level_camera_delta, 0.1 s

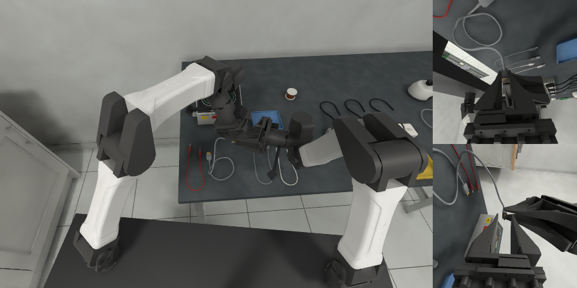R 71 565 382, -94 12 32, -11 -99 6, 24. L 42 561 392, 46 86 -20, 37 2 93, 14. Camera 693, 0 84 55, 100 0 0

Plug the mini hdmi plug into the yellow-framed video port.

R500500500500500500485 L500500500500500500490
